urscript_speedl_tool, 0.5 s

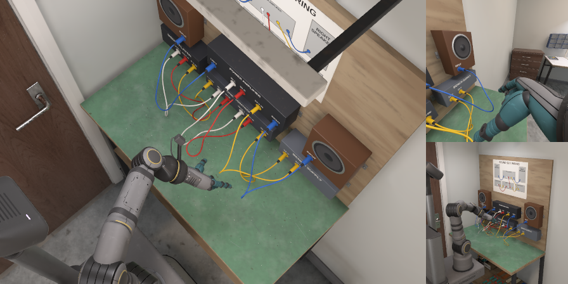R 9 1331 462, 50 73 46, 68 0 -74, 60, tips 13 -10 103, 13 89 104, 5 36 62. Base. Camera 1593, 0 92 39, 100 0 0

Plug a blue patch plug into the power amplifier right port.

halt
